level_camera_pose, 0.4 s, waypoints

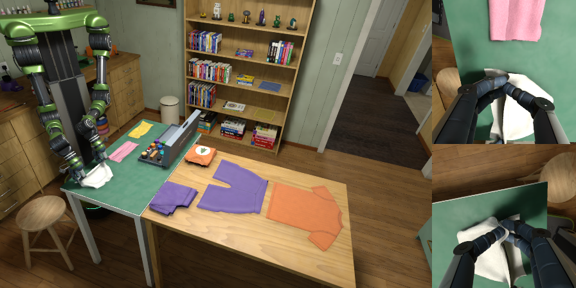R -707 1049 1056, -1 100 1, -91 -1 41, 0, tips 0 -6 142, 12 6 144, -12 4 144. L -641 1044 1216, -1 100 1, 91 2 -42, 0, tips 0 6 141, 12 -4 144, -12 -4 144. Base. Camera 1895, 3 58 81, 100 -6 0
R323762514499600501409499541000t500500500i500500500m500500500 L340761554499600501591502458000t500500500i500500500m500500500 B500500500

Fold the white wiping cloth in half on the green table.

R323753514500600500408500540001t500517491i500486493m500486493 L339752554500600500591500458000t500485491i500513494m500514493 B500501500
